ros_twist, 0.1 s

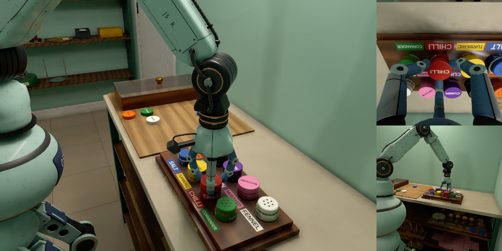R 391 -323 76, 1 -1 -100, 50 87 0, 42, tips 0 -28 146, 25 15 146, -26 15 146. Base. Camera 136 -768 494, 36 81 -47, 91 -40 0

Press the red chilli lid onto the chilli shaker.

twist: {linear: {x: 0.000, y: 0.000, z: 0.000}, angular: {x: 0.00, y: 0.00, z: 0.00}}
gripper: {position: 0.028}
thumb: {thumb_x: 0.000, thumb_y: 0.000, thumb_z: 0.000}
index: {index_x: 0.000, index_y: 0.000, index_z: 0.000}
middle: {middle_x: 0.000, middle_y: 0.000, middle_z: 0.000}
cmd_vel: {linear: {x: 0.000, y: 0.000}, angular: {z: 0.00}}
